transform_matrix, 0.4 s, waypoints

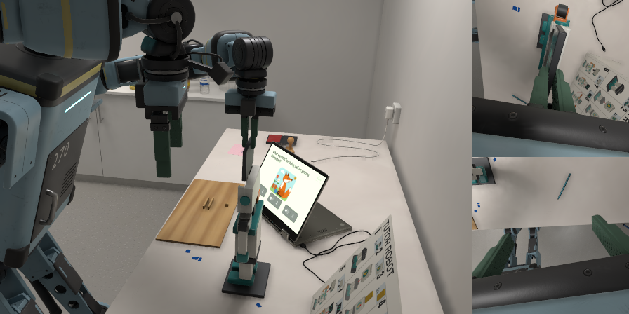R 409 -346 491, 0 0 -100, 0 -100 0, 110. L 538 -8 385, -1 -1 -100, 99 -17 -1, 8. Base. Camera 520 -991 757, -1 92 -39, 100 2 1
right matrix: 1.000 0.000 0.000 0.409 0.000 -1.000 0.000 -0.346 0.000 0.000 -1.000 0.491; gripper: 0.110
left matrix: 0.170 0.985 -0.008 0.538 0.985 -0.170 -0.006 -0.008 -0.007 -0.007 -1.000 0.385; gripper: 0.008
base: 0.000 0.000 0.000

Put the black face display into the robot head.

right matrix: 1.000 0.000 0.000 0.408 0.000 -1.000 0.000 -0.346 0.000 0.000 -1.000 0.491
left matrix: 0.169 0.986 -0.001 0.535 0.986 -0.169 0.004 -0.016 0.004 -0.002 -1.000 0.379; gripper: 0.001
